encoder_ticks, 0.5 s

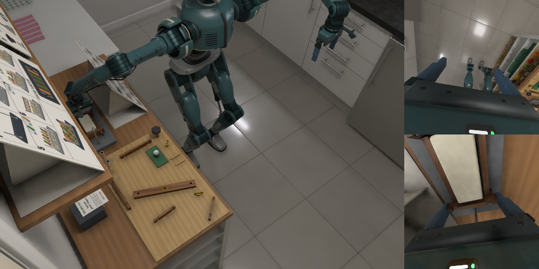R joints 140 69 85 83 54 44 -131, -112 -678 66, -17 2 -98, -11 -99 0, 103. L joints 129 26 -119 65 124 -97 32, 540 209 391, 0 0 -100, 0 -100 0, 110. Torso joints 405. Base. Camera 1083 -952 1403, -44 39 -81, 65 76 1
3641,2834,3018,2998,2665,2551,552,103,3512,2348,699,2783,3464,943,2408,110,405,0,0,2048

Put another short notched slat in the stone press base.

3640,2848,3032,2990,2660,2536,558,93,3512,2348,699,2783,3464,943,2408,110,405,0,0,2048
